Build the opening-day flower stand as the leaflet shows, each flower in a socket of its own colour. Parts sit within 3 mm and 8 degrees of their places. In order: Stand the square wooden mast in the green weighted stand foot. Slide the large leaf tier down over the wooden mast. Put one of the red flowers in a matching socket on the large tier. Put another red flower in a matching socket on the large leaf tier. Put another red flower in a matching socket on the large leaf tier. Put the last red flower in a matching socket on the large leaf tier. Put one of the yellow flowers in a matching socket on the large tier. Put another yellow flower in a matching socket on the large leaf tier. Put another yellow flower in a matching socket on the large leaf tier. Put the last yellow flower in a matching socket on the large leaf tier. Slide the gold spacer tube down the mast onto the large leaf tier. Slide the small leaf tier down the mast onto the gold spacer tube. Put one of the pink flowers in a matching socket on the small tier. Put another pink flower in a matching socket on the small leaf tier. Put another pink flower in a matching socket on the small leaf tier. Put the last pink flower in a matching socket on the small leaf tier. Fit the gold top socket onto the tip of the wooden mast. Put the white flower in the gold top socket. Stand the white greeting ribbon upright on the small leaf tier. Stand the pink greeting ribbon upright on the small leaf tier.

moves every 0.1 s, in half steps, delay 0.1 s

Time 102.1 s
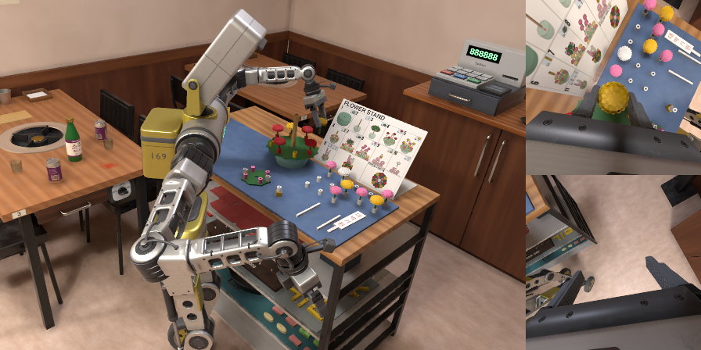C530 R540693456538591519546500411110e452666453 L575688697535591476444500417048e485650708

L494480538500536500500
L494498536500534500500
L495518532502532500500
L496548528502526500500
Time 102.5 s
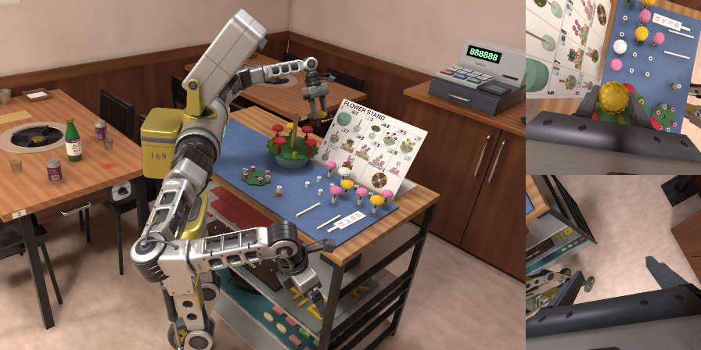C530 R540693456538591519546500411110e452666453 L574684705528591468424500435048e490650706

L497570521500520500500
L499576515500512500500
L499568506500506500500e504510499
L498550502e498502500
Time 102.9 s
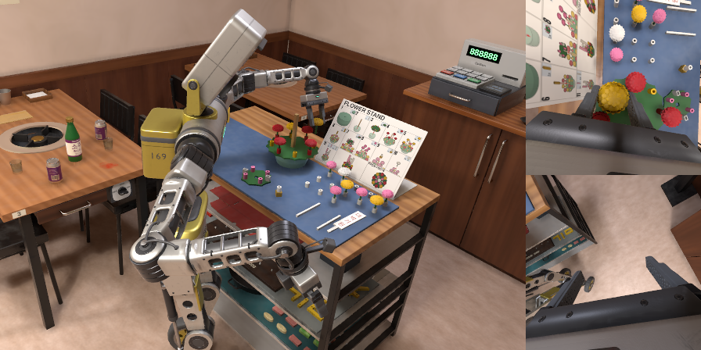C530 R540693456538591519546500411110e452666453 L574697709522591464415500447048e493653705

L498530502e498502500
hold
L500504500
hold
